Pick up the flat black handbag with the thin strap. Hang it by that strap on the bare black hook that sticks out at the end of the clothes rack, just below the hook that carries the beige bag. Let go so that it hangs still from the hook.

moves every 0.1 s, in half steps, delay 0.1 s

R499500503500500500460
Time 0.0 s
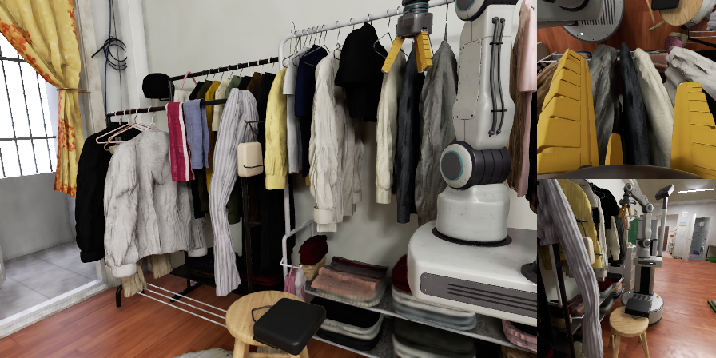C508 R600462482498599511405495531101e609436420

R494504502500500500460
R488510502503500501460
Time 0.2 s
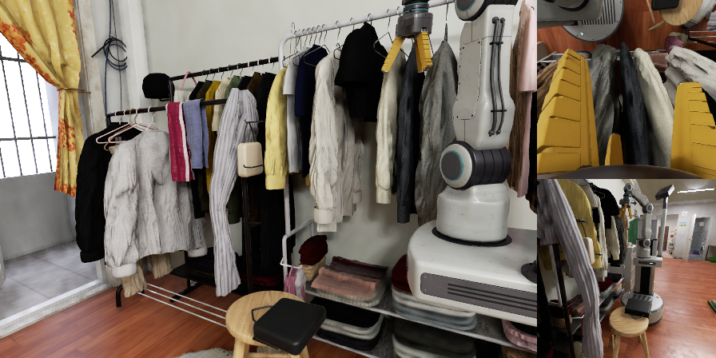C508 R599462483498599511405495531099e610436420

R475520503505498502460
R462530506508498504460
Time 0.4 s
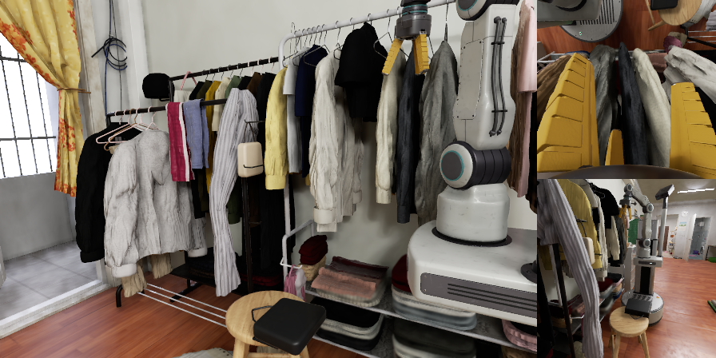C508 R598464483498599512405494531089e610436419

R445544507511498507465
R430558507514498510500
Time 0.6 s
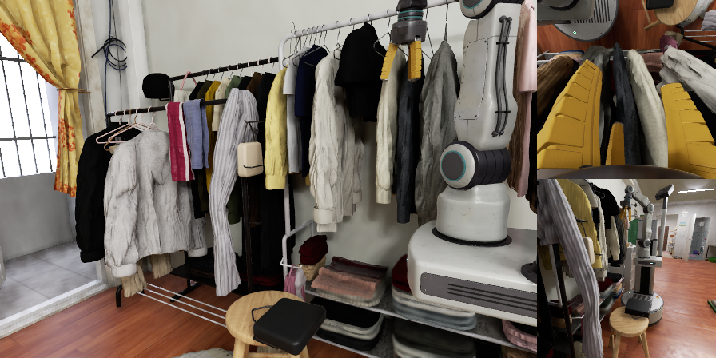C508 R594467483496599516405491530073e610436417

R421566506515500512500
R415570506514502514500
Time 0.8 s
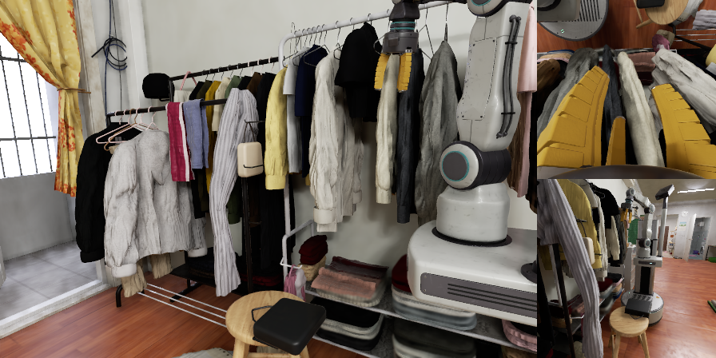C508 R584476484491597522405485529052e613437412

R410572505513504517500
R410574505509506518500
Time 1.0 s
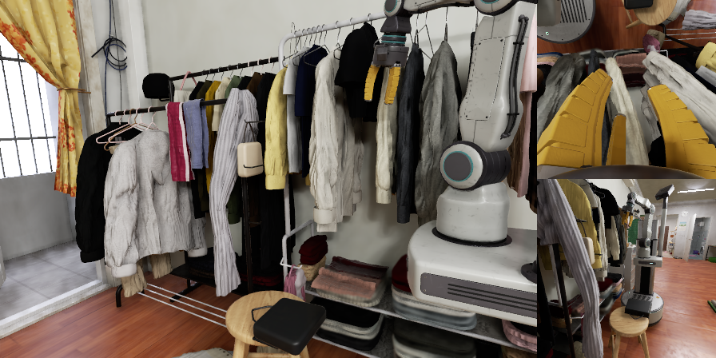C508 R578482485487596525406480529052e614437412

R412576505507508519500
R412576505506510521500
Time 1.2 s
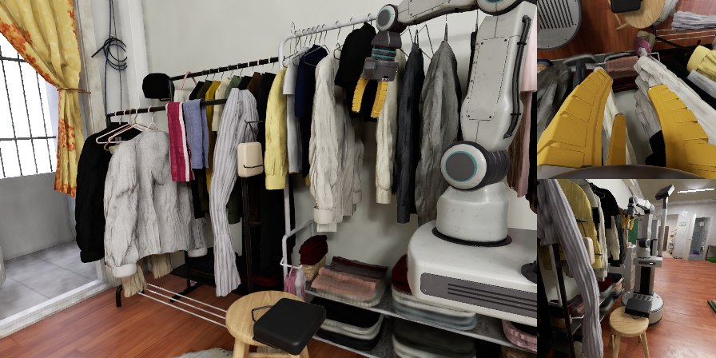C508 R567492486481594529409471531052e615437413

R413576502503512520500
R415578501501512521500
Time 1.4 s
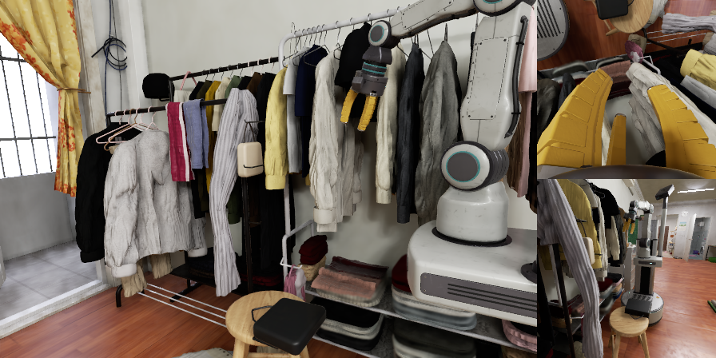C508 R558501486475592531413465535052e614437416

R416580503499514520500
R418580503494516519500
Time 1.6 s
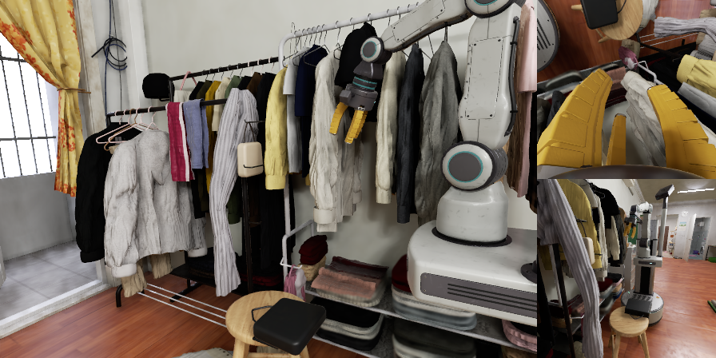C508 R552507487471590532417460538052e613436418

R418582503492518518500
R420582504492520518500
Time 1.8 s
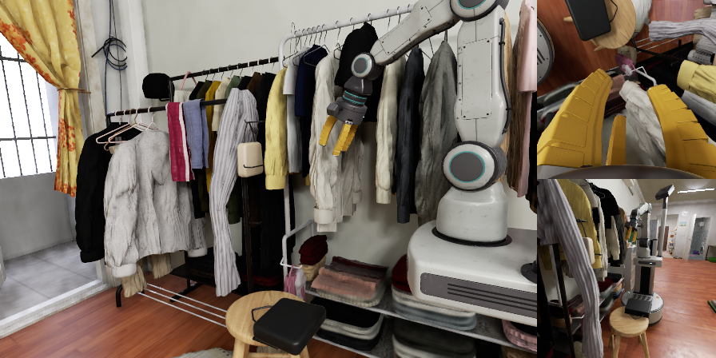C508 R543516487468589532422456544052e608436424

R422582503489520517500
R424582502488522515500
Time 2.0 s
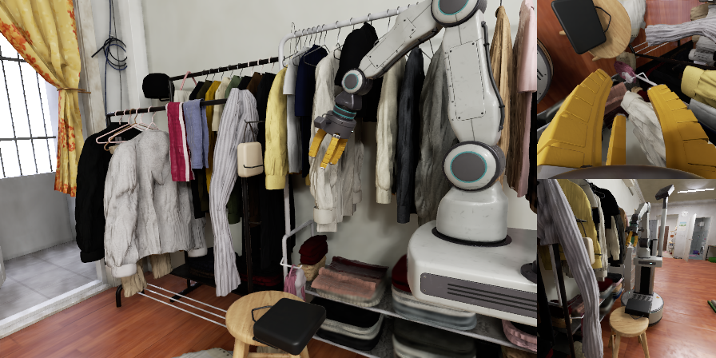C508 R535525488465588531428453551052e601437430

R424584502486522514500
R427586504486524514500
